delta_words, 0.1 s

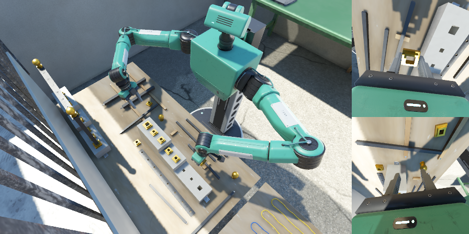R -262 967 735, 35 91 -23, 54 1 84, 51. L 96 1008 390, 0 100 1, -68 1 -73, 41. Base. Camera 1121, -3 84 55, 100 3 0

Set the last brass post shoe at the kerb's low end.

R right 0 L right 8 up 3 near 53 tipnear 1 cw 3 close 10 B500500500
